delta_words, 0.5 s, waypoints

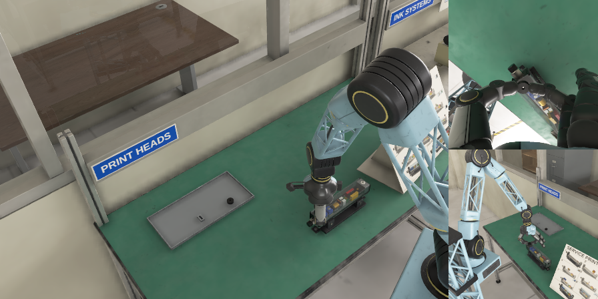R 205 1191 948, 0 100 3, 6 -3 100, 17, tips 0 -21 157, 30 107 170, 0 20 159, -30 108 169. Base. Camera 1279, -6 68 73, 100 8 0

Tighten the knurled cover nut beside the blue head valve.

R right 1 down 1 near 1 cw 10 close 14t500504498i500492505m500493497r500490506 B500500500
